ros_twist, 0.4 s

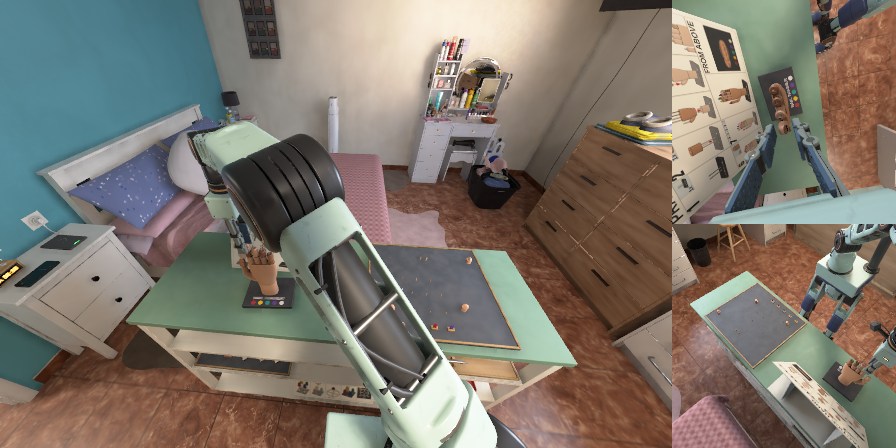R 450 440 1079, 0 0 -100, -100 -6 0, 30. Base. Camera 5 142 1544, 76 6 -65, 8 -100 0

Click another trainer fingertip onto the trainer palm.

twist: {linear: {x: -0.001, y: -0.050, z: 0.098}, angular: {x: -0.03, y: -0.01, z: -0.04}}
gripper: {position: 0.030}
cmd_vel: {linear: {x: 0.000, y: 0.000}, angular: {z: 0.000}}
